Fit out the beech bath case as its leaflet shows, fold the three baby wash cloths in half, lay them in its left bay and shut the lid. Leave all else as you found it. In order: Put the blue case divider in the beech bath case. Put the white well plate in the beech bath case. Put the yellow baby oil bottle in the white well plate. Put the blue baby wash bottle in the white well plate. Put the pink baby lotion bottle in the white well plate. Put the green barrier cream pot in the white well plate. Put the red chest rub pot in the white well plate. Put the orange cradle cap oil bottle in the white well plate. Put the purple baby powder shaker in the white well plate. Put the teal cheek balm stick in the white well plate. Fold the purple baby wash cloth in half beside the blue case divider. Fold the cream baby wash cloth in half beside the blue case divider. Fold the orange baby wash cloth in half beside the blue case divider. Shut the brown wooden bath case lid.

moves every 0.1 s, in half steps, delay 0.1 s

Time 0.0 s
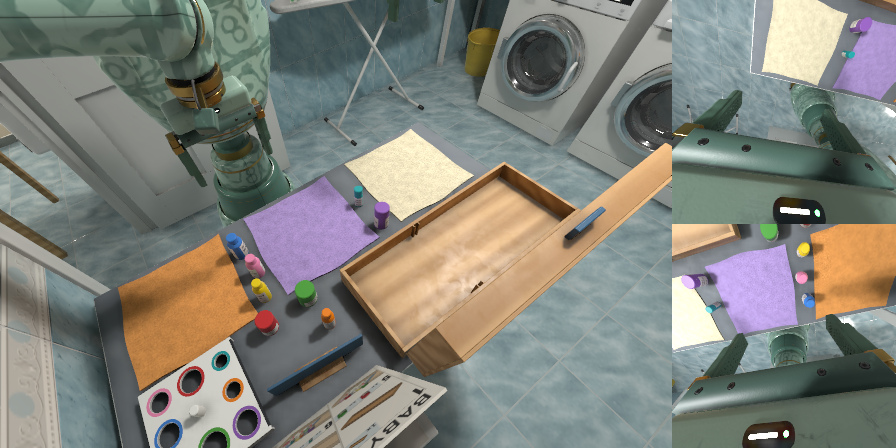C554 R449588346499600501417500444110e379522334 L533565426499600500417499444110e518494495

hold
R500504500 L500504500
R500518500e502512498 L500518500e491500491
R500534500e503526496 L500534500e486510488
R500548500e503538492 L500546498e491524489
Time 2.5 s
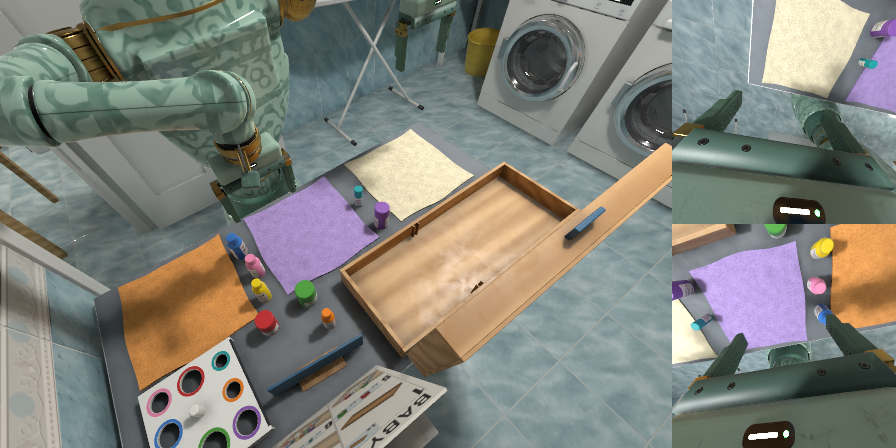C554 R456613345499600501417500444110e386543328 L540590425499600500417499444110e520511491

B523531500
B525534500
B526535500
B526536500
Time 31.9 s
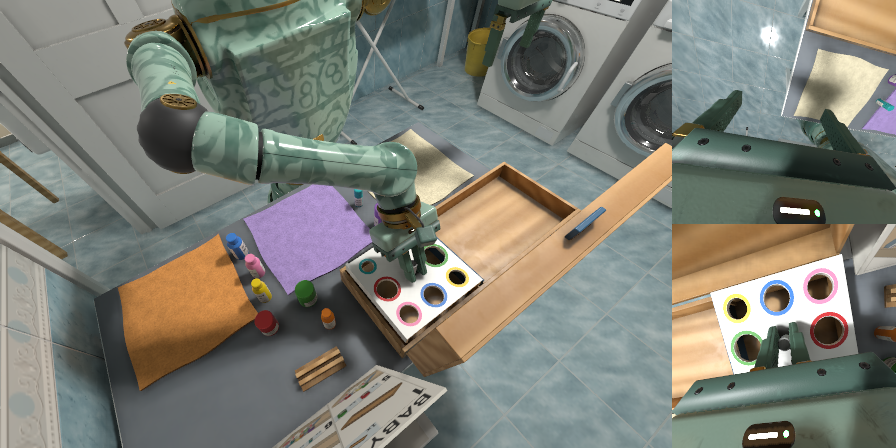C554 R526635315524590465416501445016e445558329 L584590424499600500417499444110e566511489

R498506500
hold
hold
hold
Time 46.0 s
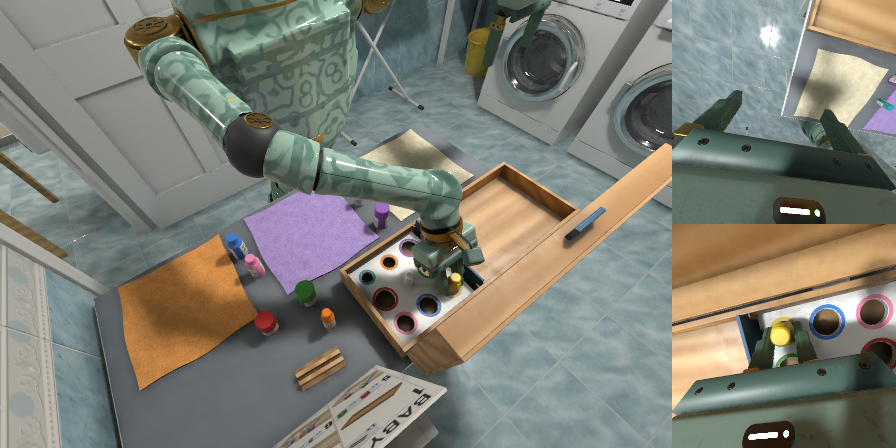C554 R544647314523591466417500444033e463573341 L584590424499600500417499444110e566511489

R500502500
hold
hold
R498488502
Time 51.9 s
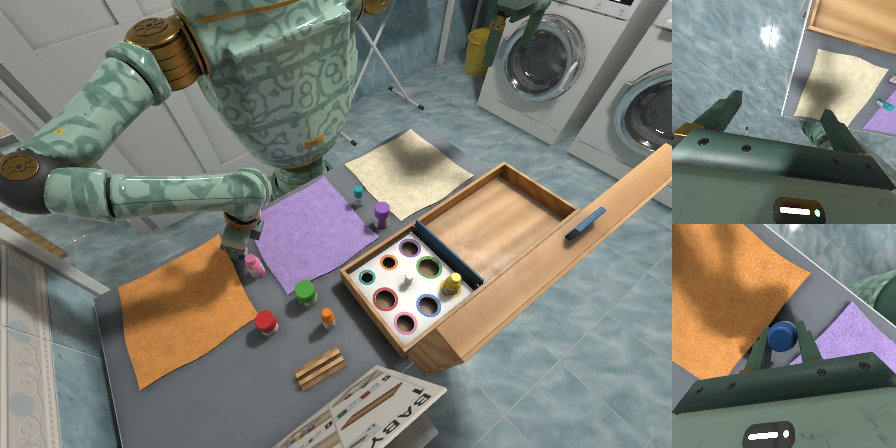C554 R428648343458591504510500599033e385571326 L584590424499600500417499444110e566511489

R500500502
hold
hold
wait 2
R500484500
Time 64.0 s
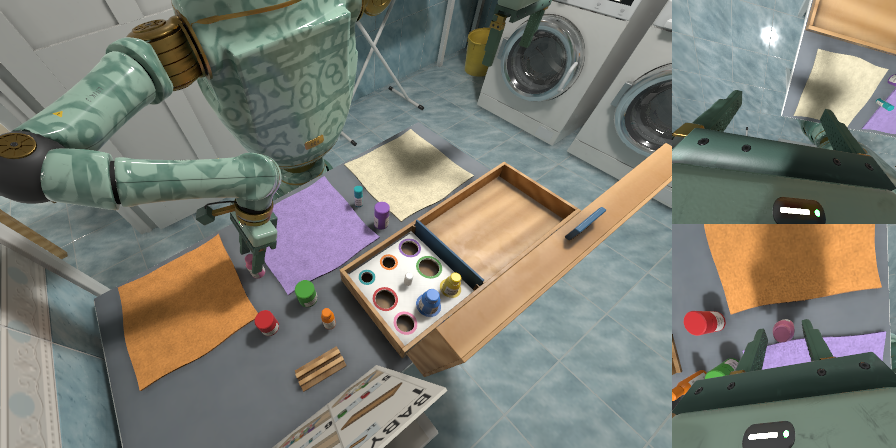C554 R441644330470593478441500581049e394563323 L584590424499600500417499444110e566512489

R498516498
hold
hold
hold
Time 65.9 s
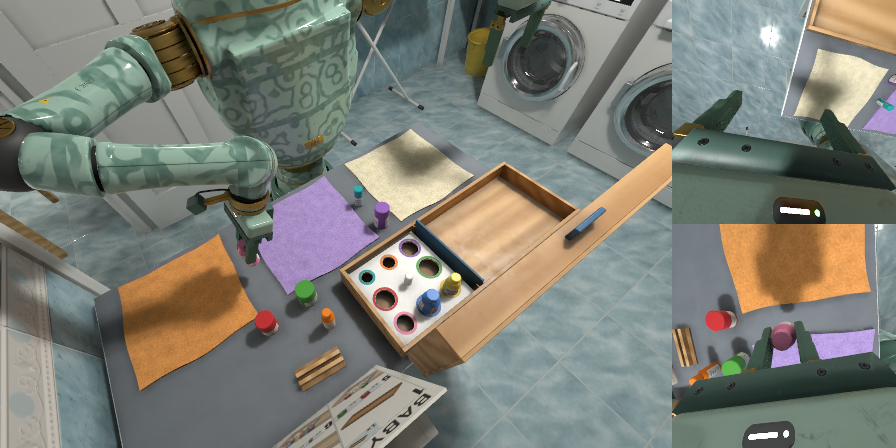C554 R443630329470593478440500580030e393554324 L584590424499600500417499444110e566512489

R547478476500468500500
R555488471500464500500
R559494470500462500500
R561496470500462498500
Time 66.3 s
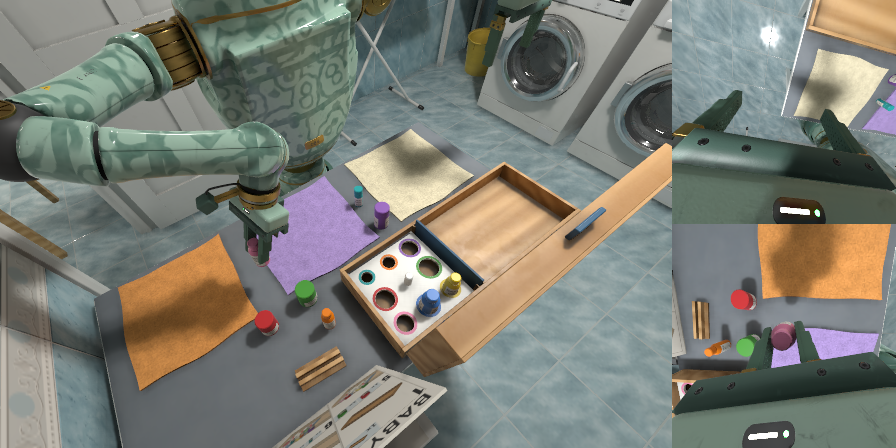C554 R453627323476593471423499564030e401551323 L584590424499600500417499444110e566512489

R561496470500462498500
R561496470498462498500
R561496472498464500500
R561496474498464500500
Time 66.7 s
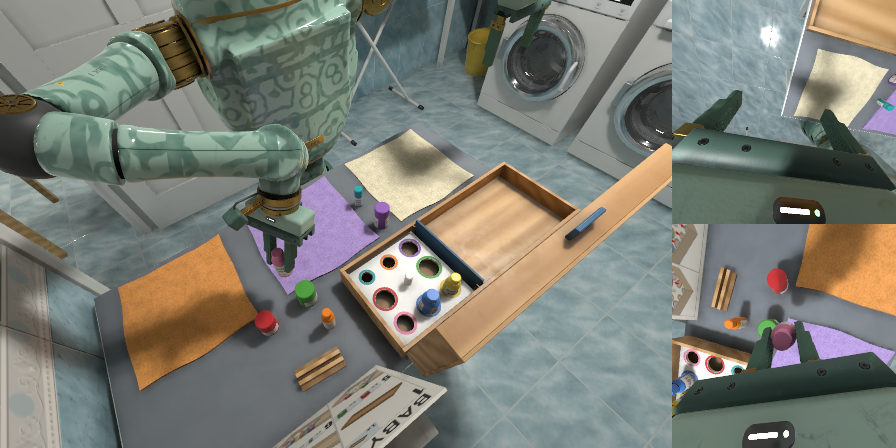C554 R464626318484593467410500543030e406550322 L584590424499600500417499444110e566512489

R561498474500462500500
R559498474500462498500
R561498476500462498500
R565498475500462498500
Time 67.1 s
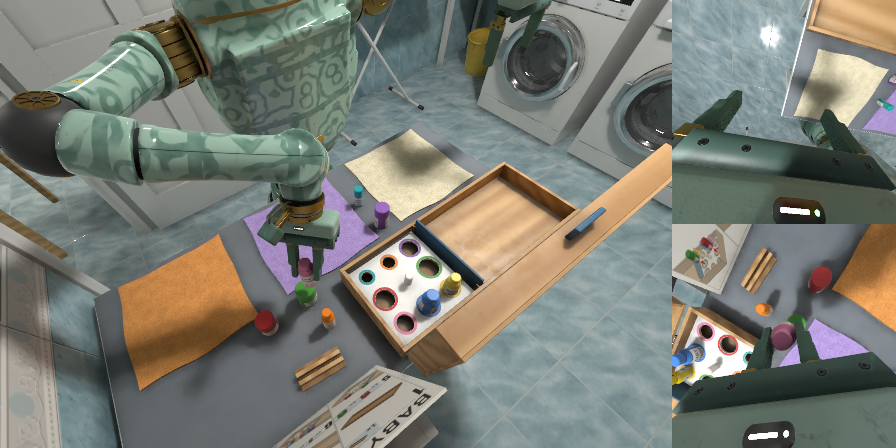C554 R477626312493593463402499518030e413550322 L584590424499600500417499444110e566512489

R567500475500462500500
R568500477498464500500
R568500479498464498500
R568502479500462498500
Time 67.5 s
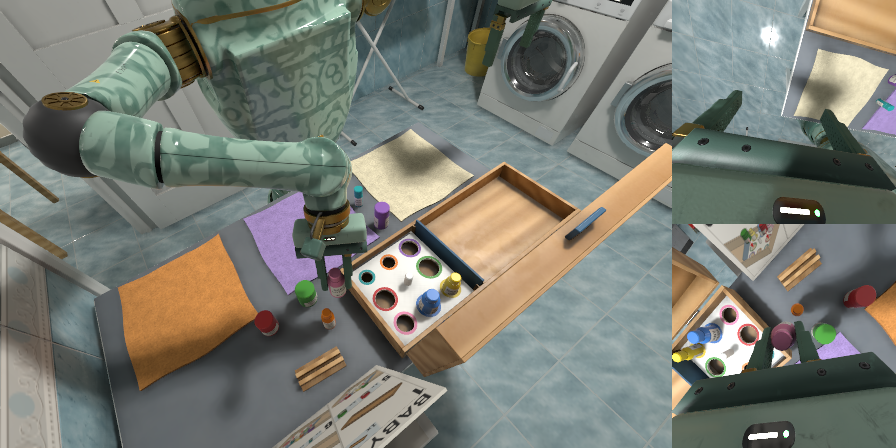C554 R491626307503593463400499491030e421551322 L584590424499600500417499444110e566512489

R566502479500462500500
R566502479500462500500
R566502481500464498500
R564506482500464498500
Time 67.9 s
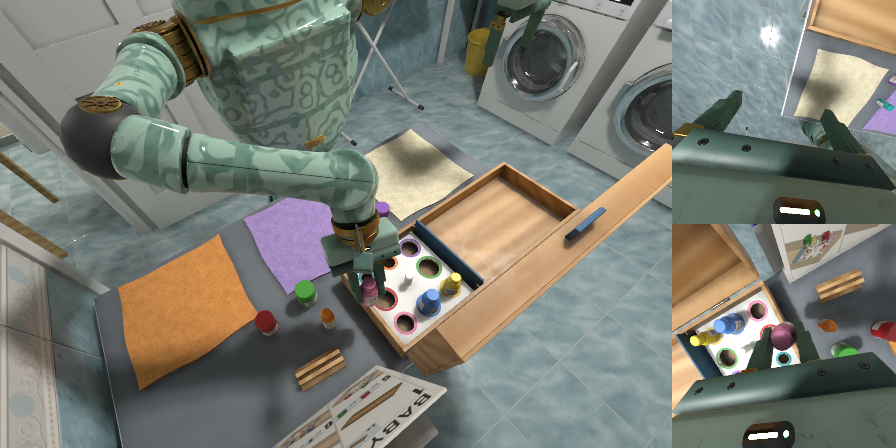C554 R507627301514593466408499461030e431554324 L584590424499600500417499444110e566512489

R554514485498470498500
R543522486498480500500
R531534490500490500500
R523540493
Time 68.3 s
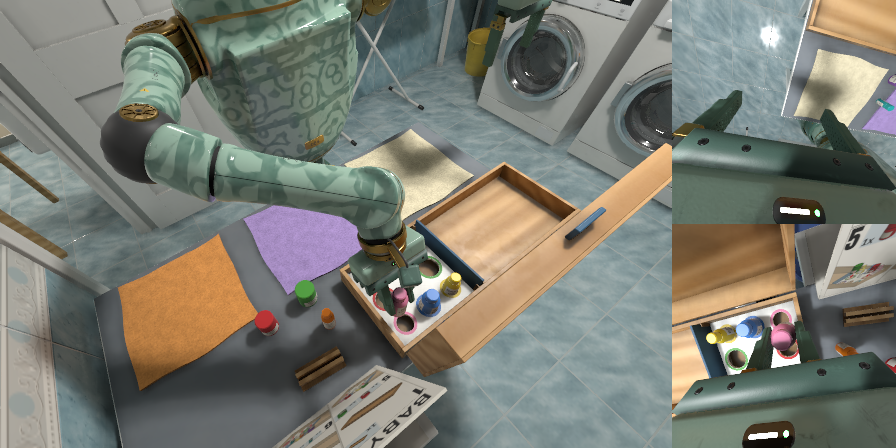C554 R518630298520593468417499445030e438559325 L584590424499600500417499444110e566512489

R513536494
R508526497
R502514500
hold
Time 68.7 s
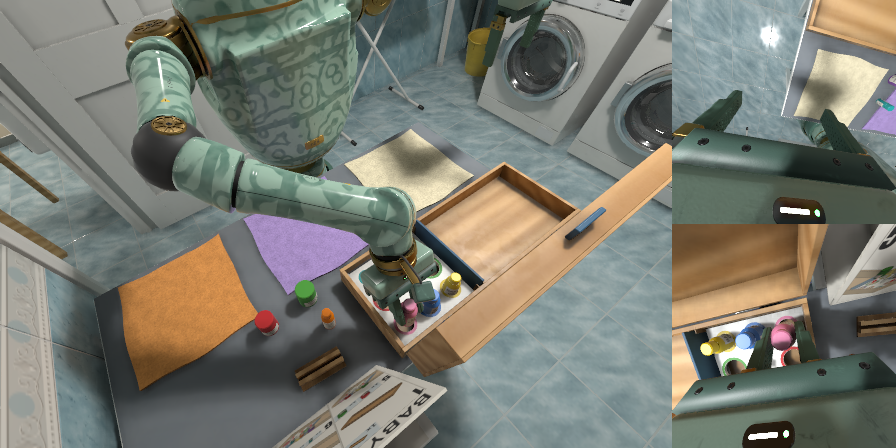C554 R520637297520593469417500444030e441563326 L584590424499600500417499444110e566512489

hold
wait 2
R500500500
R500504498
R498506500
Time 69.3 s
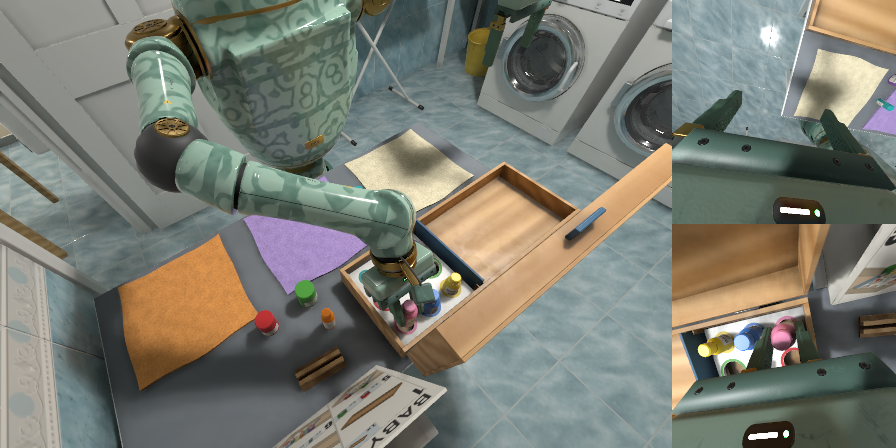C554 R520638297521593469417500444030e441564326 L584590424499600500417499444110e566512489

R498506500
R498508500
R498510500
R498510500
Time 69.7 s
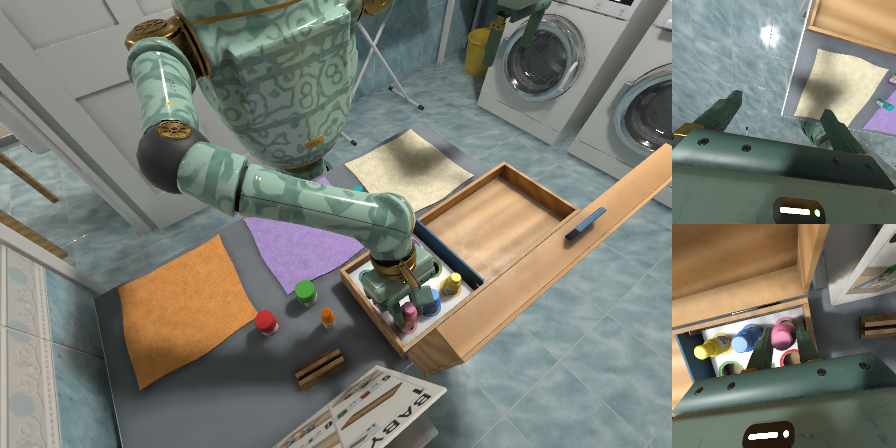C554 R520639297521593469417500444030e441565326 L584590424499600500417499444110e566512489

R498510500
R500510500
R500510500
R500510500
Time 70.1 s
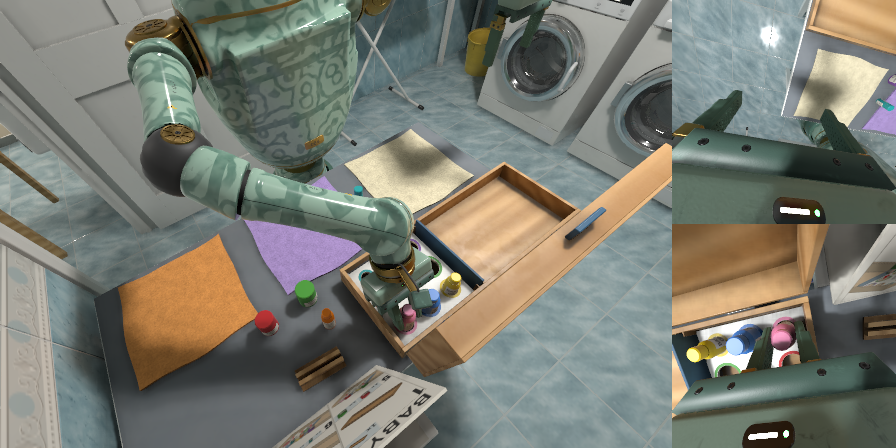C554 R520642297520593469417500444030e442566327 L584590424499600500417499444110e566512489

R498510500
R498512502
R498512502
R500510500
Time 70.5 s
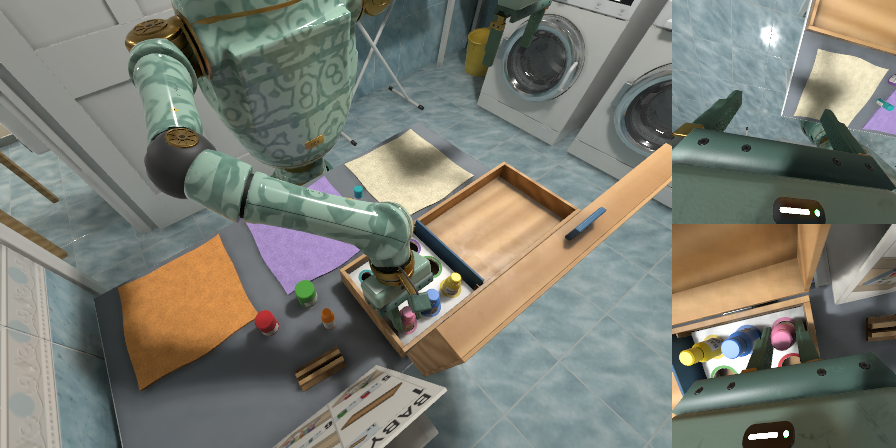C554 R520644297521593469417500444030e442568327 L584590424499600500417499444110e566512489

R500510500
hold
R498502500
R500498500
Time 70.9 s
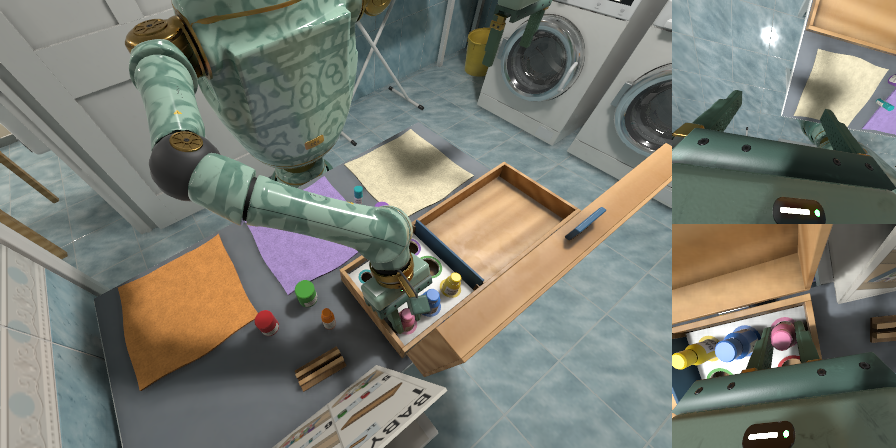C554 R520647297521593469417500444030e442569327 L584590424499600500417499444110e566512489

hold
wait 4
R498500500500500500510
R498500500500500500508
hold
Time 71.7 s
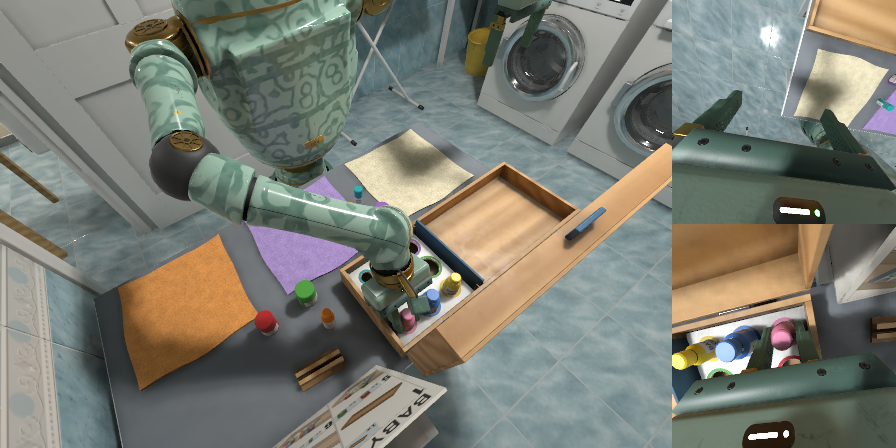C554 R520647297521593469417500444030e442569327 L584590424499600500417499444110e566512489

hold
R500498502
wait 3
R498486502
R497470504
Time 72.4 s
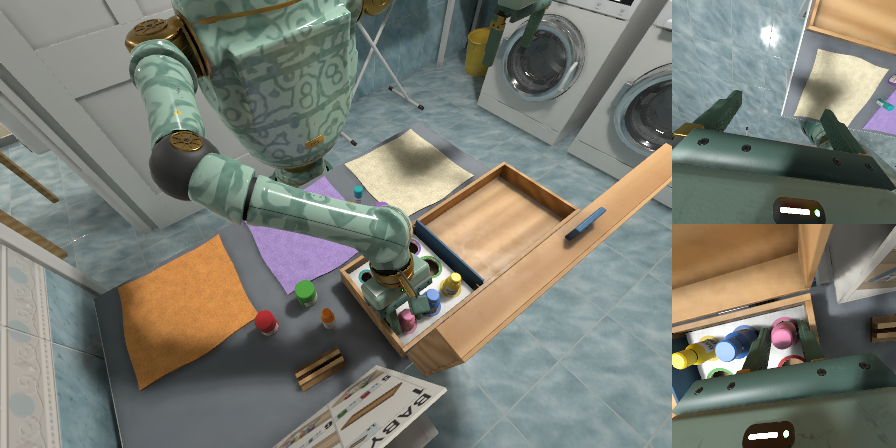C554 R520647297520593469417500444038e442569327 L584590424499600500417499444110e566512489

R493450507
R487440510500500500503
R472440516
R450450521500502500505
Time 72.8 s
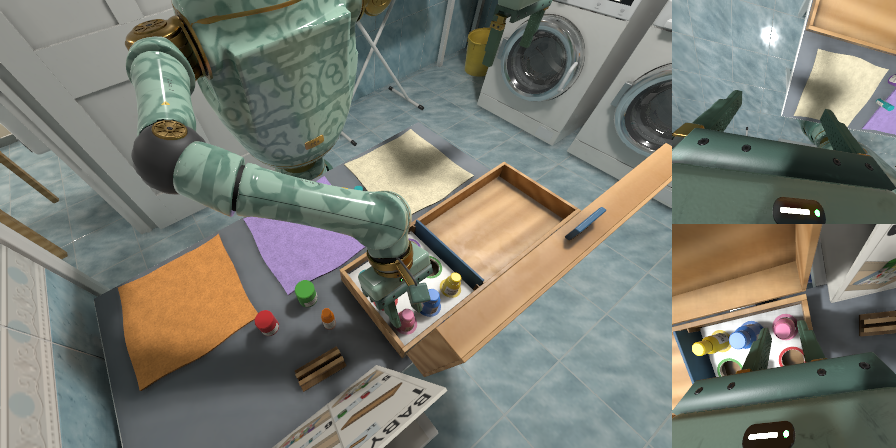C554 R518636298521593468417500444041e437561325 L584590424499600500417499444110e566512489

R425470526500504500500
R409488530500506498505
R399498533
R398502534500504500505
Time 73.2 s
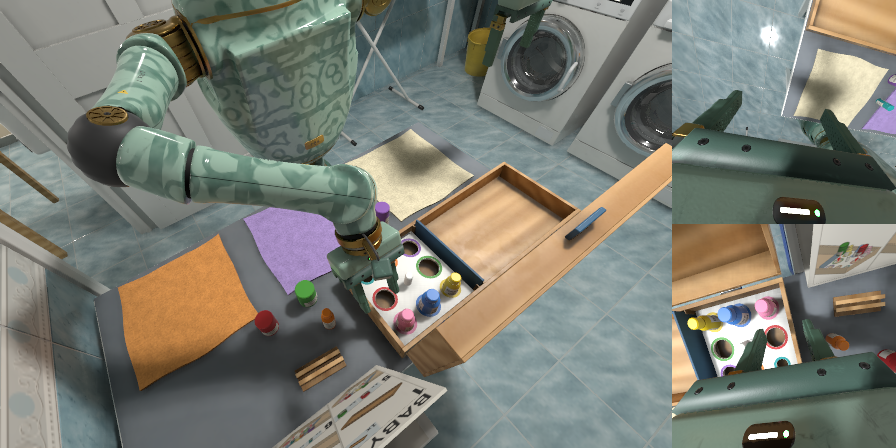C554 R505631303521592467416500446051e425556322 L584590424499600500417499444110e566512489

R399502533498506500500
R399502533498506500506
R401508531500506500500
R407518528500506500500
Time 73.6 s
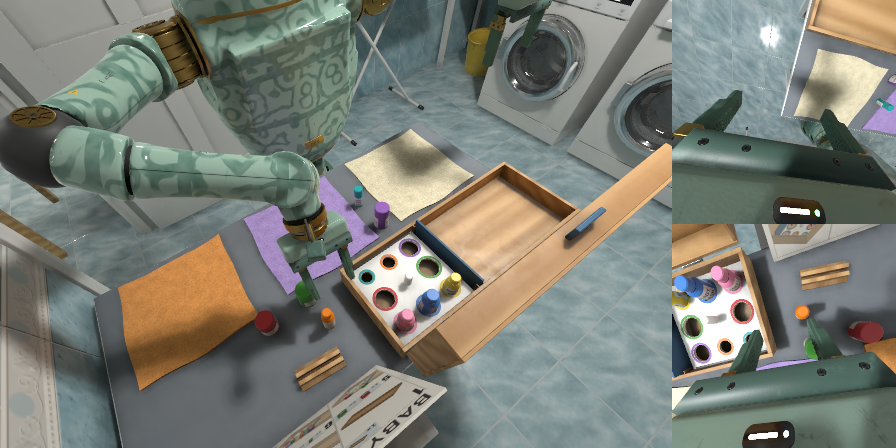C554 R482631311521591465414500449062e401554322 L584590424499600500417499444110e566512489

R436536518
R467548506500502500497
R490554497
R499554494
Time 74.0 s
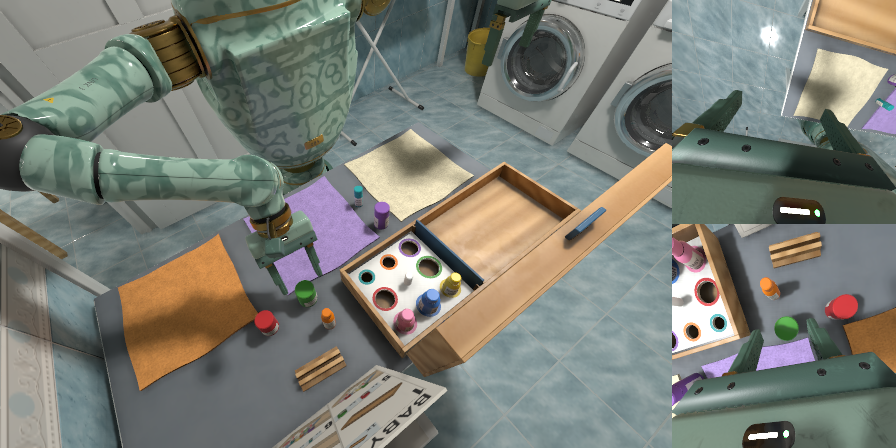C554 R471637314520591464413500451059e394557323 L584590424499600500417499444110e566512489

R503544496
R501530496
R500516498
R500506500
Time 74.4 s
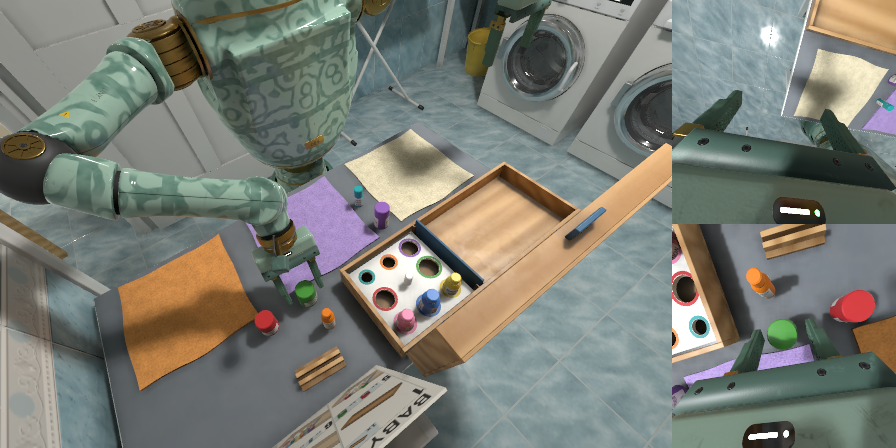C554 R471647313520591465413500452059e397563323 L584590424499600500417499444110e566512489

hold
hold
hold
R500498500500500500460
R500498500500500500460
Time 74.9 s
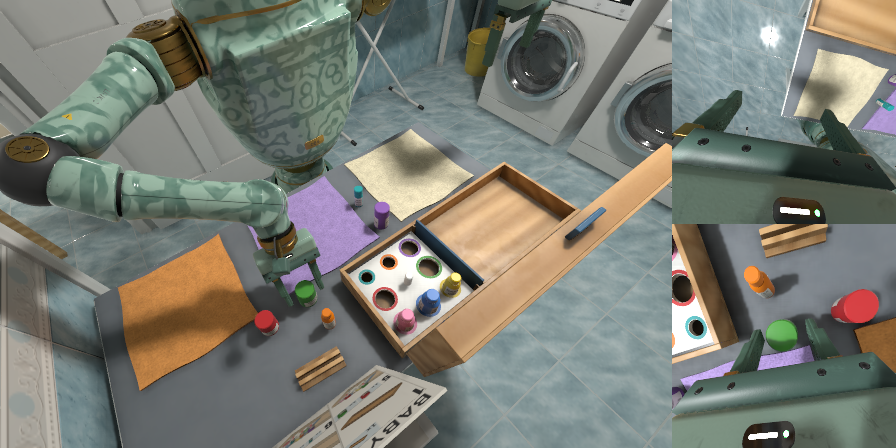C554 R471647313520591465413500451059e397563322 L584590424499600500417499444110e566512489

R500498502500500500460
R498500502500500500490
R498500500500500500490
R498500500500500500490
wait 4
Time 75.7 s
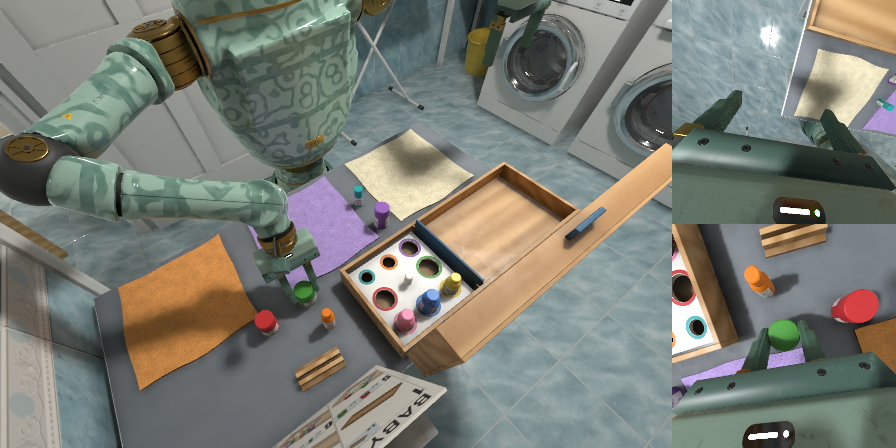C554 R471647313520591465413500451038e397563322 L584590424499600500417499444110e566512489

R500486500
R500470500
R502450500
R504438499
R512434502
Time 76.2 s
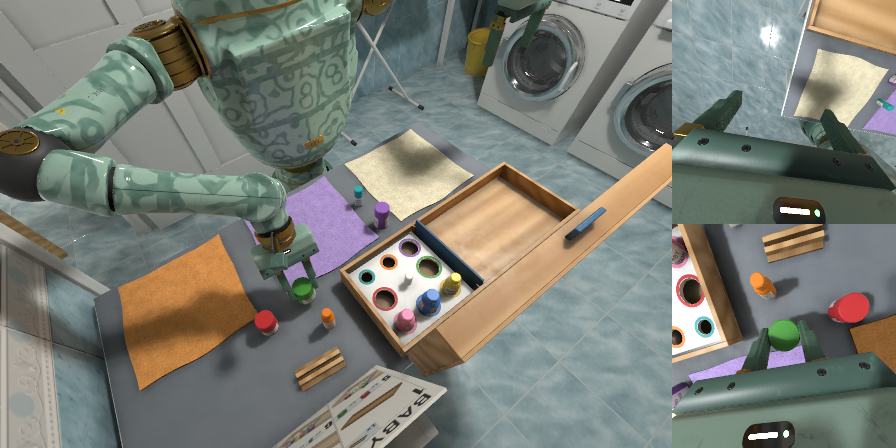C554 R471642313520591465413500451038e395560323 L584590424499600500417499444110e566512489

R525438507
R554454513500498500500
R579472520500496500500
R594486526500494500500
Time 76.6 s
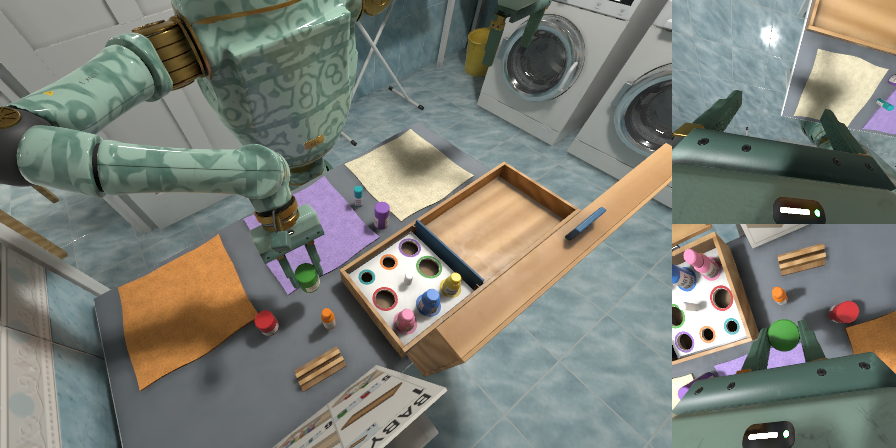C554 R477629314520591465413500451038e399553323 L584590424499600500417499444110e566512489

R598492527
R598498527500496500500
R598498527500494498500
R598496527500494498500
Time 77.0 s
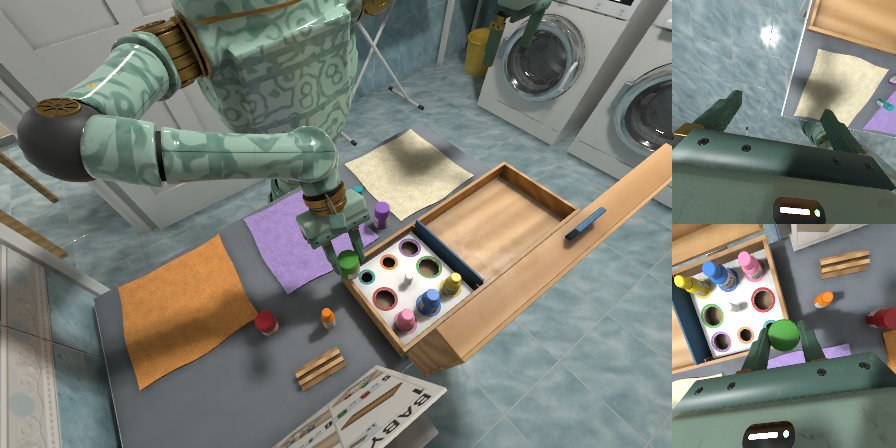C554 R497628319520592465414500448038e420552322 L584590424499600500417499444110e566512489

R598496527
R598498527500496500500
R594500526500494498500
R583508517
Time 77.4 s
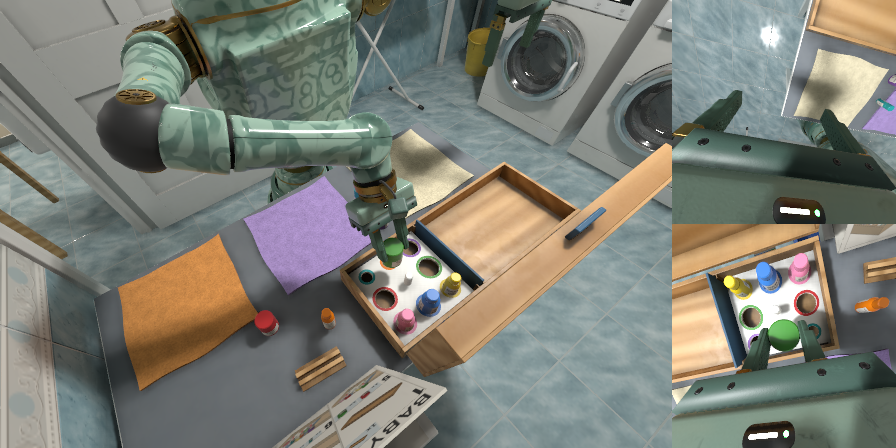C554 R521628325521592467416500445038e444554328 L584590424499600500417499444110e566512489

R570518509
R551530501498498498500
R531536494
R517534492
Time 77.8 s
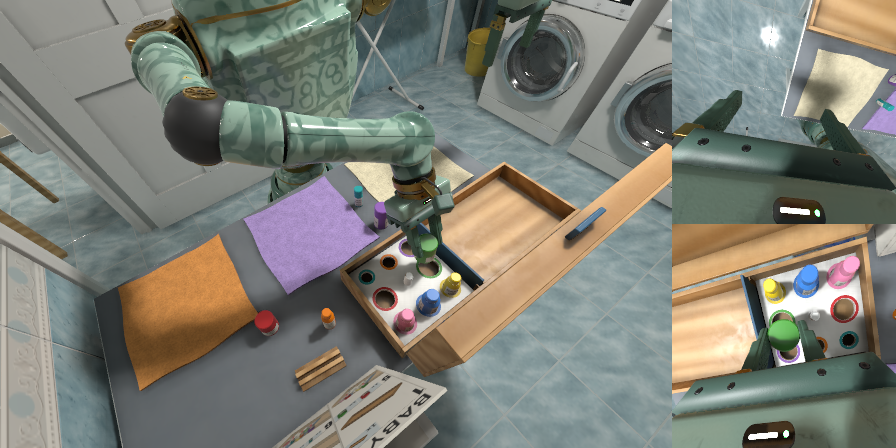C554 R533631327523592467417500444038e453558332 L584590424499600500417499444110e566512489

R511524492500500500500
R505512495
hold
R498500500
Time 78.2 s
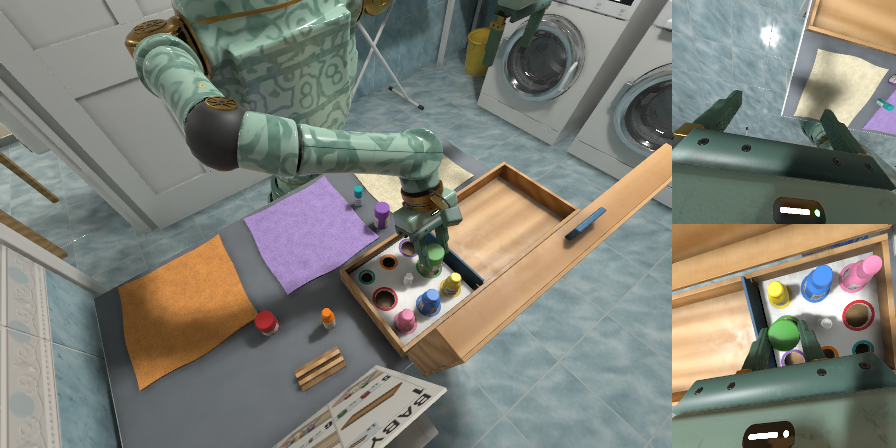C554 R536637325523591467417500444038e456562334 L584590424499600500417499444110e566512489

hold
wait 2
R498500500
R498504500
R498506500
